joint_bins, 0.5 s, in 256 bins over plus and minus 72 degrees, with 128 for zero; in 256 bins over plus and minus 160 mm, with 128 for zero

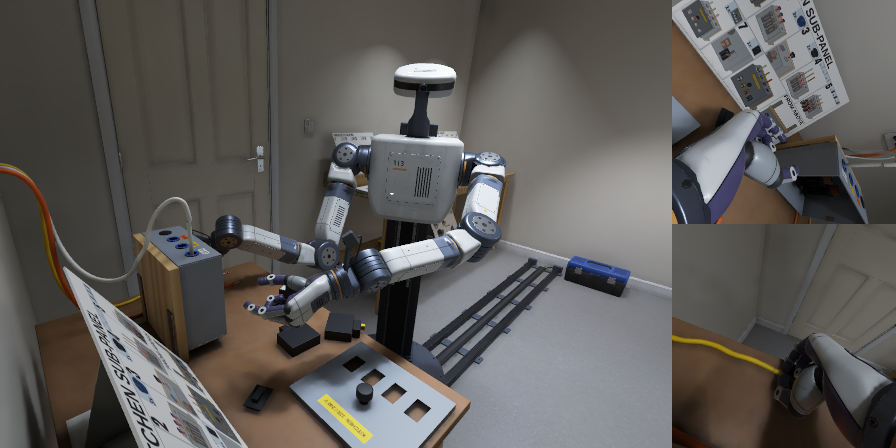R joints 28 4 38 93 130 92 -101, 467 -588 -4, 27 -19 -94, -57 -82 0, 0, tips 18 37 106, 19 54 108, 6 44 66, -10 40 58, -21 40 53. L joints 68 -6 -72 44 95 -17 71, 708 -250 161, -4 -100 -4, -92 2 39, 26, tips 15 -19 125, 15 -75 125, 6 -43 74, -10 -40 66, -22 -39 59. Torso joints 637. Base. Camera 1222 20 497, -92 -22 -32, -25 97 4

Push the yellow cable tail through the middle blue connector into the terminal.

129 128 127 132 127 131 125 0 128 128 128 128 128 128 128 129 126 127 130 126 128 129 127 128 129 127 129 127 128 129 69 128 128 128 128 128 128 128 128 128 128 128 128 128 128 128 128 128 128 128
